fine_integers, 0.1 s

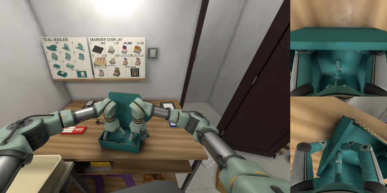R 495 -55 41, 3 6 -100, 37 93 7, 24, tips 0 -30 143, 12 8 137, -12 8 137. L 554 84 18, -1 -1 -100, 99 16 -1, 73, tips 0 44 146, 39 -22 147, -38 -22 146. Base. Head -12 30. Camera 111 -21 560, 84 -18 -51, -21 -98 0
49547,-5476,4078,5838,30697,1069,2364,0,-3023,14255,1231,789,13732,-1222,800,13715,55408,8435,1776,20292,23966,-191,7272,0,4433,14613,3878,-2195,14659,-3839,-2190,14648,0,0,0,-2107,5278

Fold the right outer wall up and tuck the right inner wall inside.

49513,-5514,1965,5804,30879,99,209,0,-1428,13455,453,255,12744,-442,265,12720,55123,8593,390,20144,23844,-434,8313,0,4456,14615,4972,-3343,14921,-3819,-2165,14647,3,-4,2,-2107,5277
